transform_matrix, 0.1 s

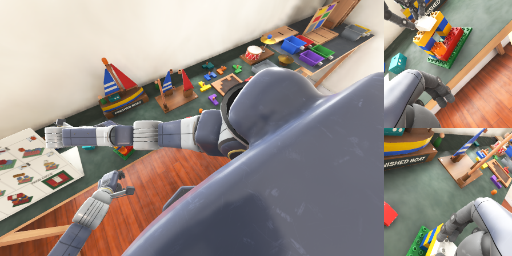R 565 -18 113, 1 -4 -100, 15 -99 4, 18, tips 15 27 124, 24 55 126, 6 64 123, -10 40 66, -21 39 60. L 379 99 44, 0 0 -100, -91 42 0, 42, tips 15 -18 124, 24 -75 125, 6 -76 125, -10 -41 66, -21 -39 60. Base. Camera 77 -48 724, 34 -37 -87, -73 -68 0
right matrix: 0.989 0.145 0.006 0.565 0.145 -0.989 -0.037 -0.018 0.000 0.038 -0.999 0.113; gripper: 0.018; thumb: 0.015 0.027 0.124; index: 0.024 0.055 0.126; middle: 0.006 0.064 0.123; ring: -0.010 0.040 0.066; little: -0.021 0.039 0.060
left matrix: -0.420 -0.907 0.003 0.379 -0.907 0.420 0.001 0.099 -0.002 -0.003 -1.000 0.044; gripper: 0.042; thumb: 0.015 -0.018 0.124; index: 0.024 -0.075 0.125; middle: 0.006 -0.076 0.125; ring: -0.010 -0.041 0.066; little: -0.021 -0.039 0.060
base: 0.000 0.000 0.000

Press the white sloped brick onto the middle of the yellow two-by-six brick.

right matrix: 0.990 0.144 0.005 0.565 0.144 -0.989 -0.032 -0.018 0.001 0.032 -0.999 0.113; gripper: 0.043; thumb: 0.015 0.017 0.124; index: 0.024 0.078 0.124; middle: 0.006 0.079 0.126
left matrix: -0.418 -0.908 0.002 0.380 -0.908 0.418 0.000 0.099 -0.001 -0.002 -1.000 0.044; index: 0.023 -0.075 0.125; little: -0.022 -0.039 0.059
